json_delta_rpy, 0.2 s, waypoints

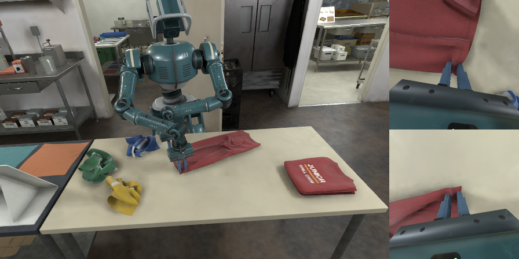R 532 -55 817, 1 1 -100, 17 -99 0, 15. L 383 -78 817, 17 3 -98, 15 -99 0, 15. Base. Camera 1316 -131 1524, -83 16 -53, 21 98 -5

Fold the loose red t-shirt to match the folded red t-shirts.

{"right": {"position": {"x": 0.1, "y": -1.0, "z": -4.0}, "grip": 0.09}, "left": {"position": {"x": 0.0, "y": 0.1, "z": -3.0}, "rotation": {"roll": 0.0, "pitch": 0.0, "yaw": 0.5}, "grip": 0.10}}
